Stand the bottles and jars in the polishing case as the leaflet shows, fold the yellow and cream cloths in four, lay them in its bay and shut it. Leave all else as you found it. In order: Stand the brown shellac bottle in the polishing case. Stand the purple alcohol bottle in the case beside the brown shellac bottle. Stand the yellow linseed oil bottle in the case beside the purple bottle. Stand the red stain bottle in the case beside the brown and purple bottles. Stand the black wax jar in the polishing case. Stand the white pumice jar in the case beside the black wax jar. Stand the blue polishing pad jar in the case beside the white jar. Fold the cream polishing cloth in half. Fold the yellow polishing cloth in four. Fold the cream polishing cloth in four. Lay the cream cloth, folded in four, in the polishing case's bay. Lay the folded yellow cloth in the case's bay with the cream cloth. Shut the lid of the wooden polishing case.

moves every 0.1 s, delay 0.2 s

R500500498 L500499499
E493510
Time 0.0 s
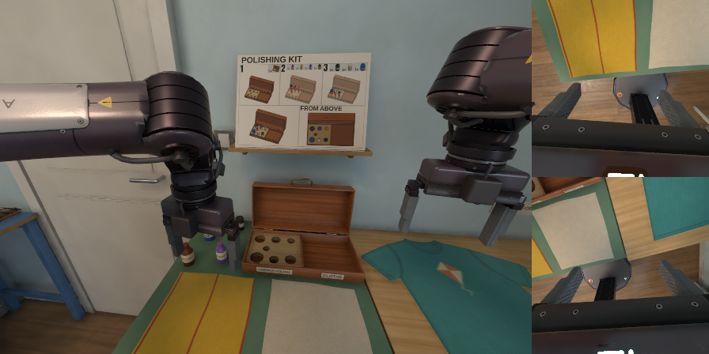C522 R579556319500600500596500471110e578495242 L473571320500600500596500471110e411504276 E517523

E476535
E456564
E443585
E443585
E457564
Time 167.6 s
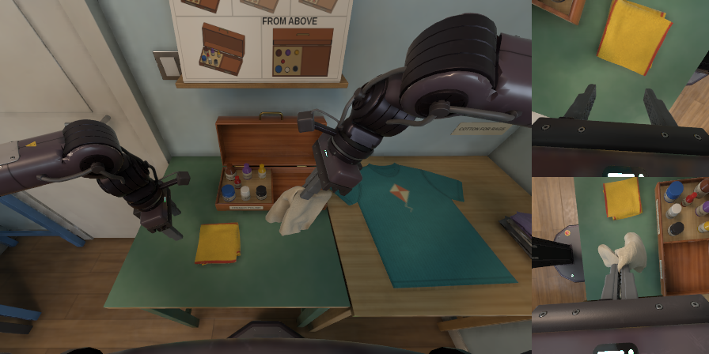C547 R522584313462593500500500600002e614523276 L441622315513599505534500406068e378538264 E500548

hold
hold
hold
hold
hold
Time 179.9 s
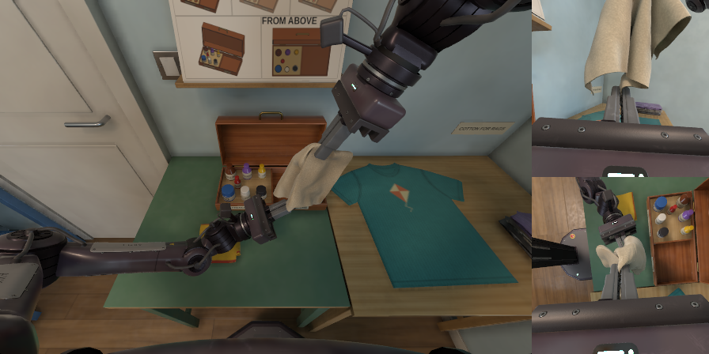C547 R525556314461592501503500600002e610507266 L521598320590465524526502403002e398586278 E500548

R514512504501504501500 L489496506497508516500
R515512504500503501500 L489495506497507516500
R515512505500503500500 L488495507498507516500
R514513505500504500500 L488496506498508516500
R513513505500504501500 L488496507498508516500
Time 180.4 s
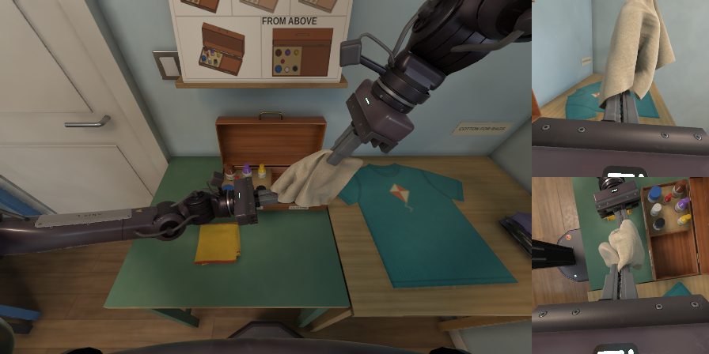C547 R533563317460592503508500600002e615512264 L515596324599494512512502401002e388567278 E500548

R513513504500504501500 L489496507499507515500
R513514504501504500500 L493496508500507516500
R512515505501504500500e505506497 L496496509501507516500
R511516505500505500500 L497497510502507516500
R510516505500505500500 L498497511503507516500
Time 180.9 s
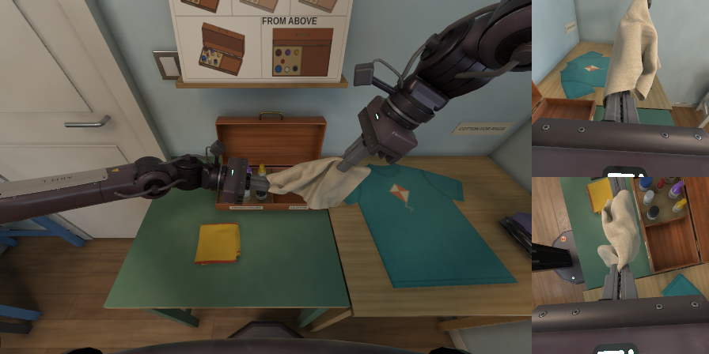C547 R540571320460591506516500599002e620518262 L510594329597524498498501400002e386553279 E500548

R509516505500505500500 L498497511503507516500e518473517
R509516505500504500500 L498497510503507516500e522470517
R509516505501504500500 L498496510503507516500
R509515505501505500500 L497496511503507516500
R508514505500505500500 L497496511503507515500
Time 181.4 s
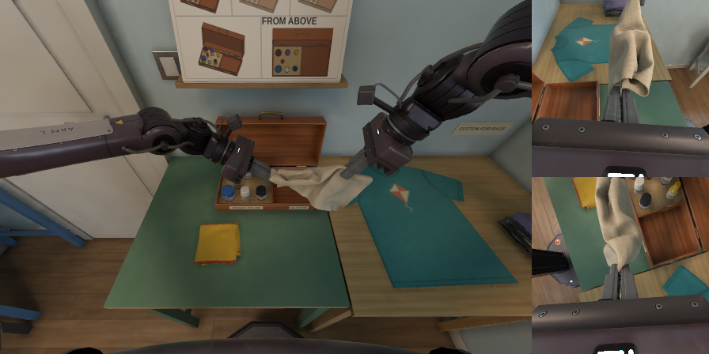C547 R545580324460591509524500597002e622522260 L508593335585552488484503401002e394539286 E500548

R507514504500504500500 L497496511503507515500
R506511503500503500500 L496496510503507515500
R505508502500503500500 L496496509503506514500
R504507502 L497497507502505512500
R503506501500502499500 L497498505501503508500
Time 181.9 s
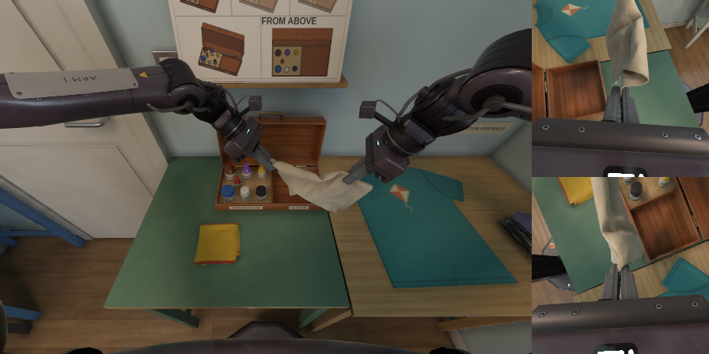C547 R549588327461591513531500595002e624527259 L507591341564574481470502405002e409524293 E500548

R501503501 L498498502501501504500
R499501499
hold
hold
hold
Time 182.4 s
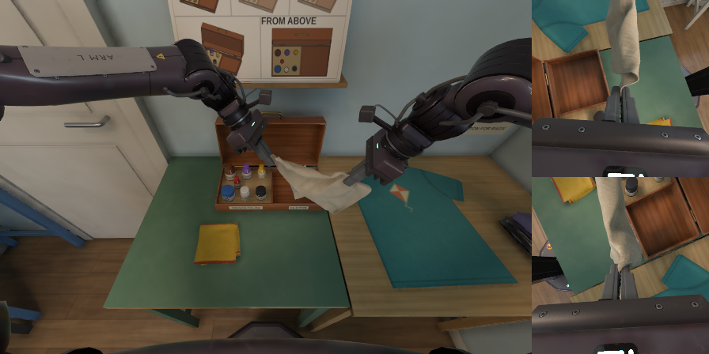C547 R551590328462592513534500594002e624528260 L506590344555581480467500406002e417517294 E500548

hold
R499499499
hold
hold
hold
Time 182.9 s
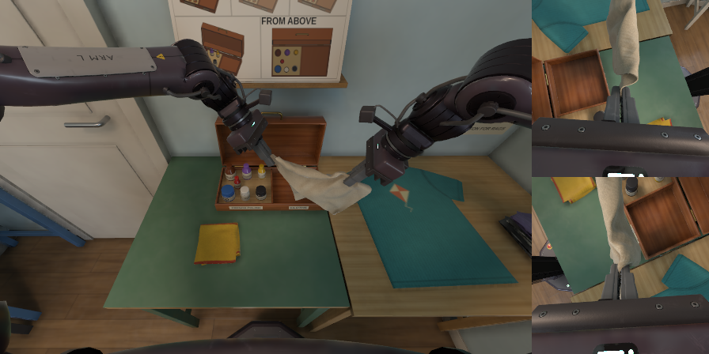C547 R551590328462592513534500594002e624528259 L506590344555581481467500406002e417517295 E500548

hold
hold
hold
R499511498 L498511499
R499524498e501504502 L498524498
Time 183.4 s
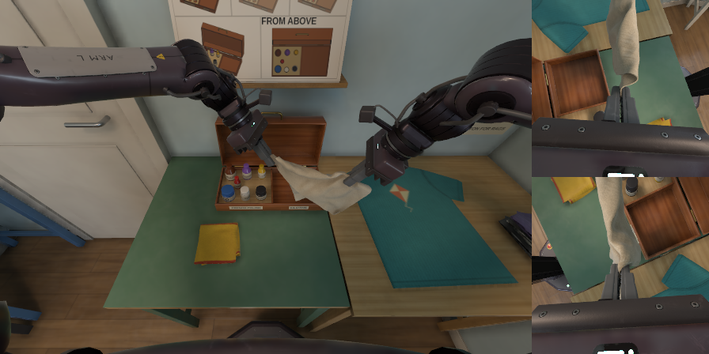C547 R551590328462592513534500594002e624528259 L506590344555581480467500406002e417517295 E500548

R499533498 L498535498
R498537498 L497539498e504516509
R498541495501499501500e502517505 L497540496
R498539492e502519504 L497539493
R496536485500498500500 L495537485500501501500
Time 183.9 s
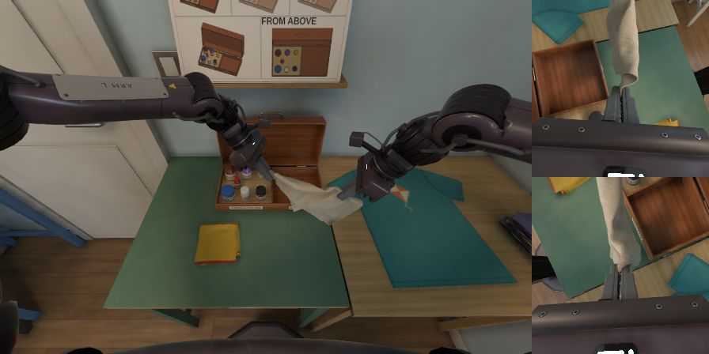C547 R550606327462592513533500594002e625531260 L505606343555581480466500406002e418523297 E500548

R493532478500496499500 L492532477
R491526470500494499500e503514498 L490527470501500501500
R489521465500494499500e503515496 L489521465501500502500
R489519463500494499500e502511496 L489519463501500502500
R490519464500493499500e503511496 L489519464501500502500e483512494
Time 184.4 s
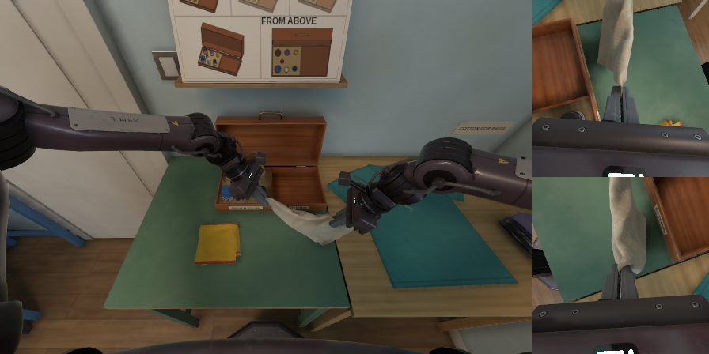C547 R547625316461592510526500596002e627540260 L502625332554582481466500406002e414531298 E500548

R490521465500493500500e502512497 L489521465501500502500e483515494
R489522466500494500500e501510499 L489522466501500502500e488513495
R489523466500494499500e500510502 L489523466500500502500e488517495
R490524467500494499500e499513503 L490523467500500502500e487520495
R491525468500494499500 L490525468501501502500
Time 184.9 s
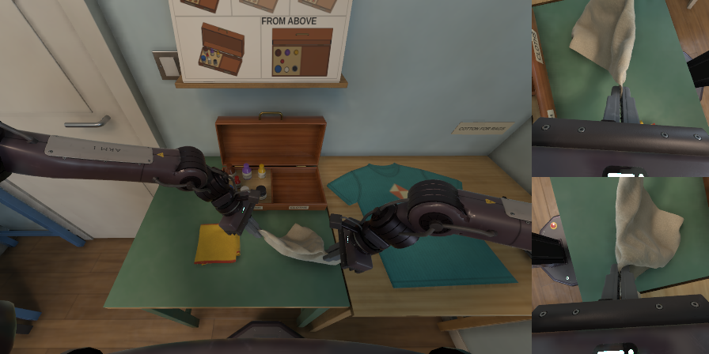C547 R542636297461592506514500599002e629546257 L497636313550585482466500406002e405536295 E500548

R491525470500494500500 L491526470501501502500e492519497
R493521475500495500500e498513504 L493522475e493521497
R495516482500497499500 L495516481500500501500e495516497
R497508490 L496509490
hold
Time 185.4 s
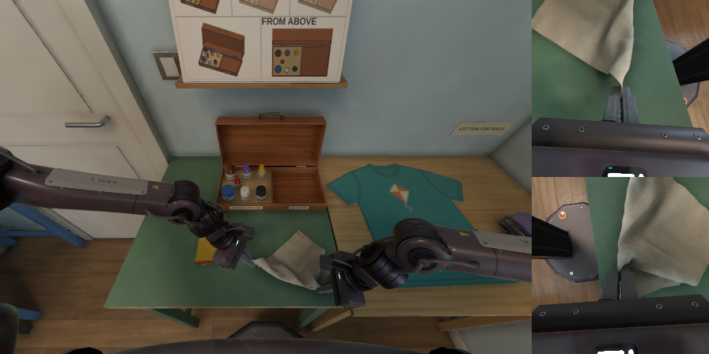C547 R538650282462593501504500600002e628553259 L492650298548586483466500406002e399547292 E500548

R500500499
L500499499
R500499499500499500514
hold
hold
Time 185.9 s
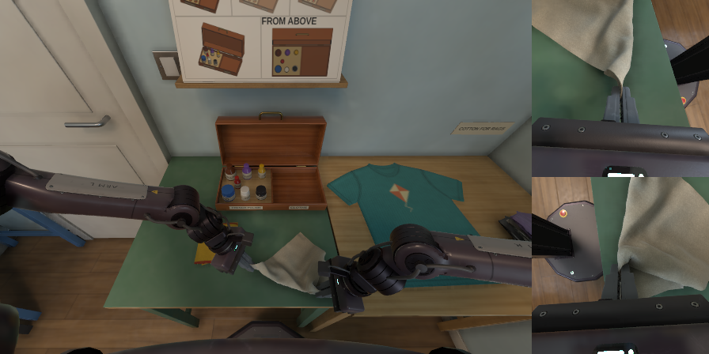C547 R537651280463593501503500600002e628554260 L492651296547586483466500406002e398549292 E500548

hold
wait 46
R500500499500500500513
hold
R499499499
hold
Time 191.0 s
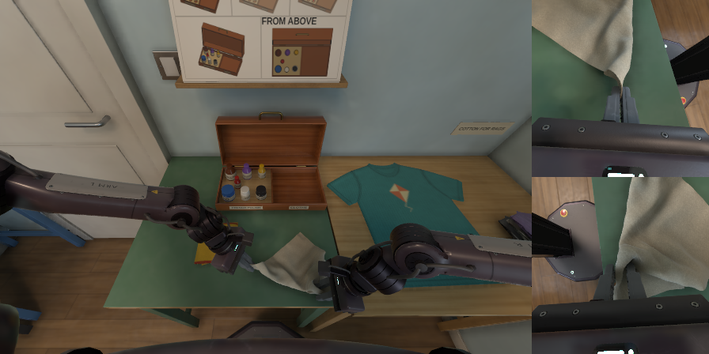C547 R537651280463593501503500600016e628554260 L492651297547586483466500406002e398549292 E500548

hold
hold
R500497499
R500488499
R500479501
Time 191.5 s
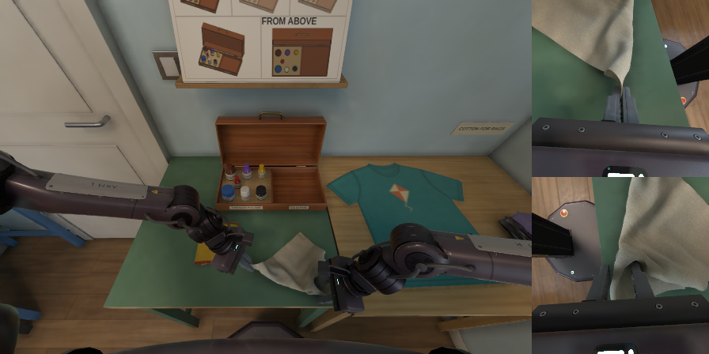C547 R537651280463593501503500600029e628554260 L492651297547586483466500406002e398549292 E500548

R498478508501496499500
R495483515501491497500
R494492524501487495500
R493498529502485495500
R492500531502484495500
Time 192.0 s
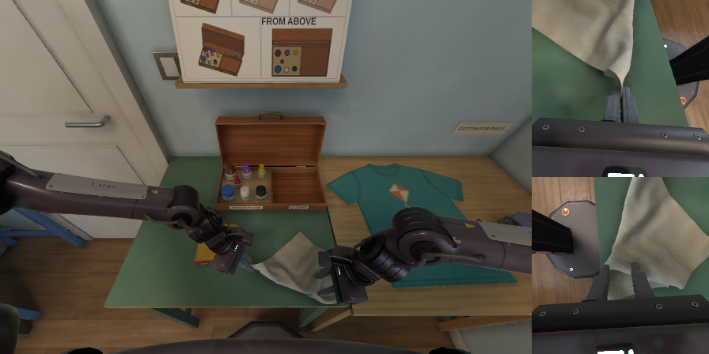C547 R536642284464593500496499600029e627551263 L492651297547586483466500406002e398549292 E500548

R492500531502483495500e473492538
R493501530502483494500e472490536
R494501530502484494500e471491532
R493501530502484495500
R493500530503484495500
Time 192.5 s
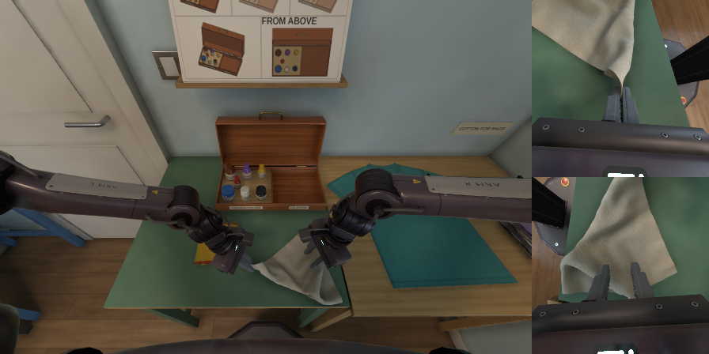C547 R533642301475597493466498594029e614547282 L492651296547586483466500406002e398549291 E500548

R494500529503485495500
R495501525502487496500
R496503518501490497500
R498505511501494498500
R500504504501497499500
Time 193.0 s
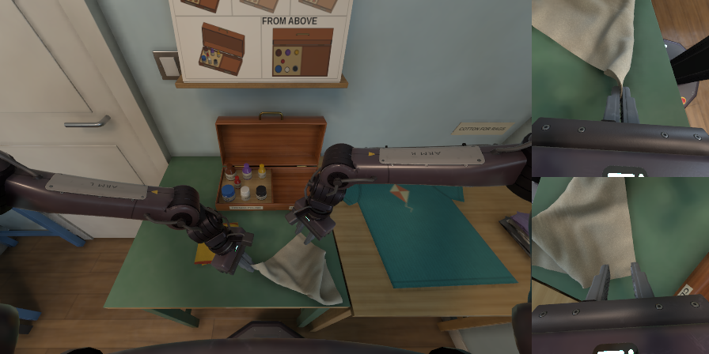C547 R529643317487599491440499580029e600544295 L492651296547586483466500406002e398549291 E500548

hold
hold
R500499499
R500501499
R499510499
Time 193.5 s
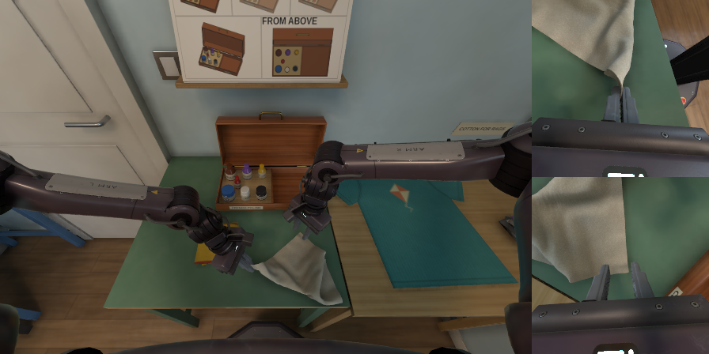C547 R529644320489599491435500576029e597544297 L492651296547586483466500406002e398549291 E500548

R499519499
R499522500e492509505
R500520499
R500513499
R500506499500500500492
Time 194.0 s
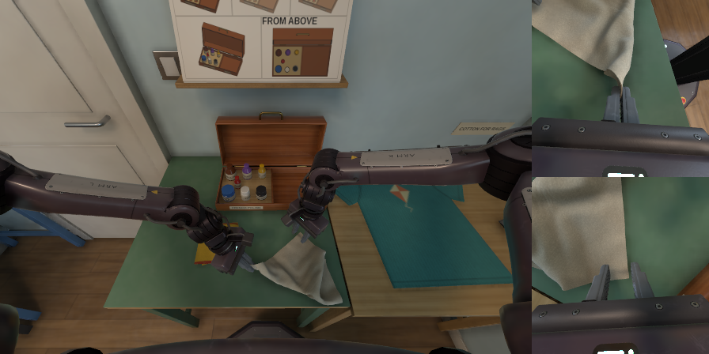C547 R528651321489599491435500576029e595547298 L492651296547586483466500406002e398549291 E500548

R499502500
R499502500500501500483
R498502501
R498502502501500500477
R498502502
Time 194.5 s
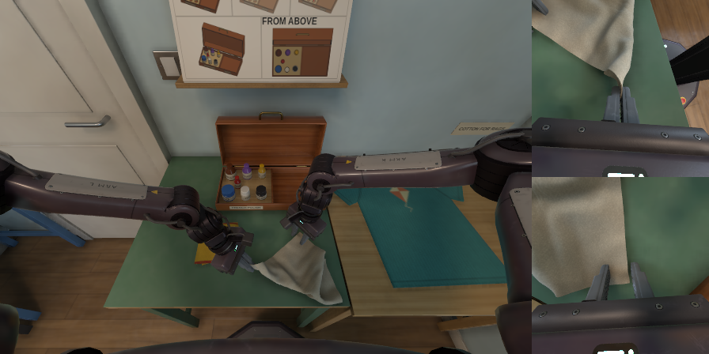C547 R528655321490599491435501576023e593549300 L492651296547586483466500406002e398549292 E500548

R498502502
R497502503500500501500
R497502502
hold
hold
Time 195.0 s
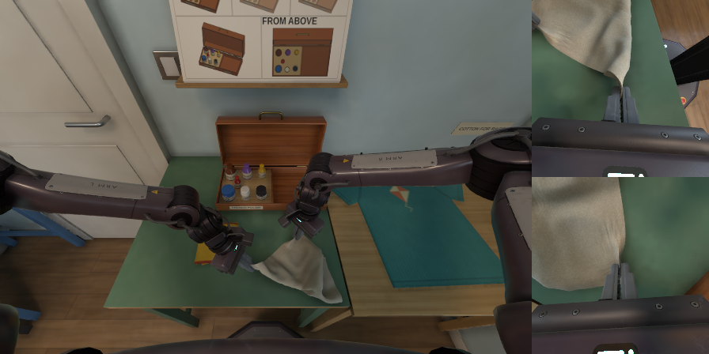C547 R527655323490599491435500576002e592549300 L492651296547586483466500406002e398549292 E500548

hold
R503495501500502501500 L500490503500499501500
R506486503499505502500 L501479506501497501500
R509475505498507503500 L502470509501496501500
R512468505498509503500 L502466511500496502500
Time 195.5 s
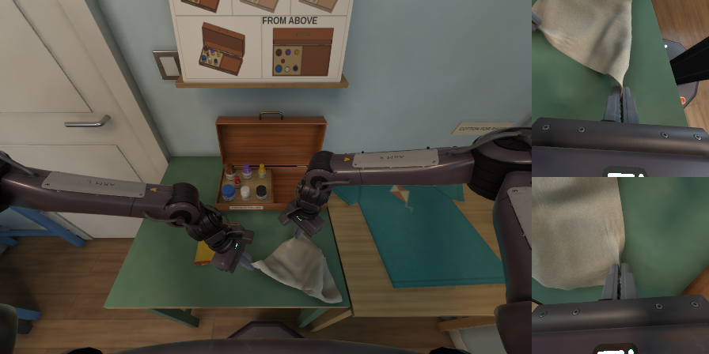C547 R527653323488599491437500578002e593549299 L492648297547587483467500406002e398548291 E500548

R512464505498511503500 L502465513500496502500e500480498
R512463504498511503500 L502466515500495501500e500480497
R511463502498511504500 L503466516500494501500
R511463501498511505500 L503466517500494502500
R511463501498511505500e517488483 L502466517501495502500
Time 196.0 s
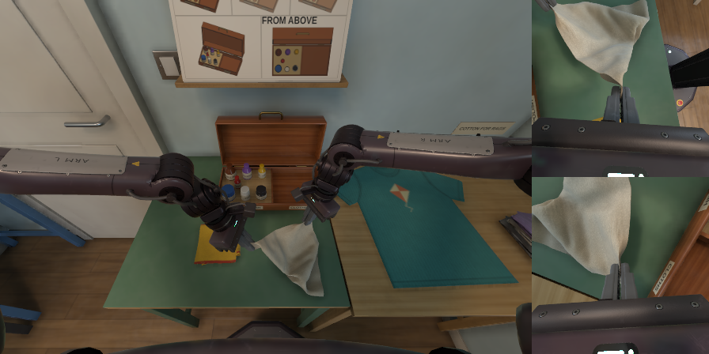C547 R533635326481598491453499588002e602542293 L493630305546588488476500403002e396539288 E500548

R511463501498512504500e515488484 L503466517501495501500
R511463501498512504500e514491484 L503466517500494501500
R511463501498511504500e513493484 L502466518500494502500
R510463502498511504500e511492485 L502466517500495502500
R508462503499510505500e509492486 L502465517500495501500
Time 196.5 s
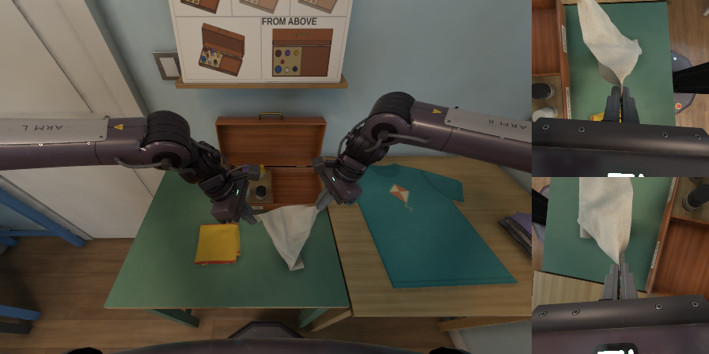C547 R540615327470595493474499596002e613537283 L494611315544589494487500401002e397530287 E500548

R507461503499509505500e507486486 L502465517500495501500
R506462503499509505500e504486488 L502467517500496502500
R505463503500508504500e503488490 L502467516501496502500
R505465503500507504500e502487490 L502468515501496501500
R503472502499506504500e500489493 L501473513500496501500
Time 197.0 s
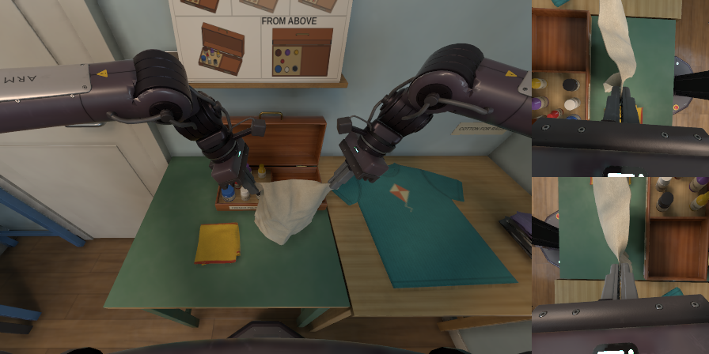C547 R544594329460592497492500600002e618531273 L495592325542591498495500400002e401521287 E500548

R502480501499504503500e499492496 L500480509
R500490500500502501500e499495499 L500489505500499500500
R499497500e499497501
hold
hold
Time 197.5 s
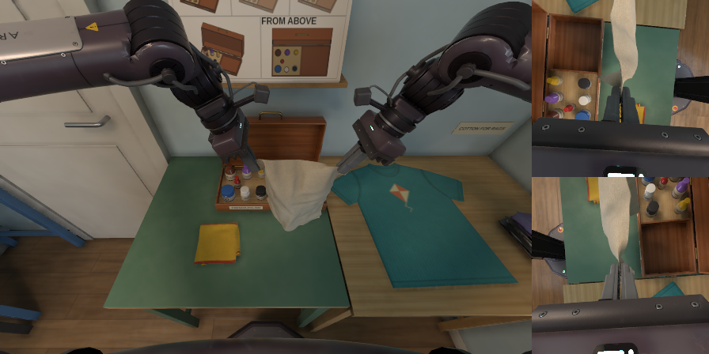C547 R545583331456590500500500600002e619526269 L496582331541591500500500400002e405515286 E500548

hold
hold
R499499498
hold
hold
